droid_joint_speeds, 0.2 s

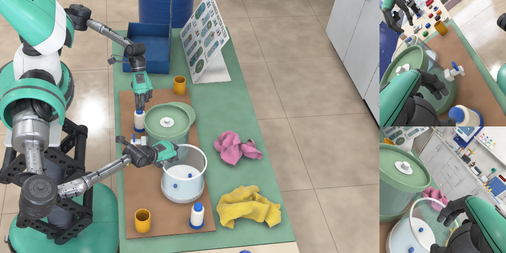R joints 36 84 -50 125 75 -27 0, 439 -213 218, 21 16 -96, 72 64 27, 38, tips 15 20 124, 24 73 125, 6 74 125, -10 40 66, -22 39 60. L joints 28 64 -42 124 84 -62 -37, 349 139 164, 0 0 -100, -17 99 0, 39, tips 15 -20 125, 24 -73 125, 7 -74 125, -10 -41 66, -21 -39 59. Torso joints 319. Base. Camera 347 -1291 1536, 11 68 -72, 99 -10 5

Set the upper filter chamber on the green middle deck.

[-0.03, 0.09, -0.01, -0.05, 0.27, 0.12, -0.30, 0.60, 0.000, 0.000, 0.000, 0.000, 0.000, 0.000, 0.000, 0.000, 0.000, 0.000, 0.000, 0.000, 0.000, 0.000, 0.000, 0.00, 0.00, 0.00, 0.01, -0.01, 0.00, 0.01, 0.59, 0.000, 0.000, 0.000, 0.000, 0.000, 0.000, 0.000, 0.000, 0.000, 0.000, 0.000, 0.000, 0.000, 0.000, 0.000, 0.000, 0.000, 0.000, 0.00]
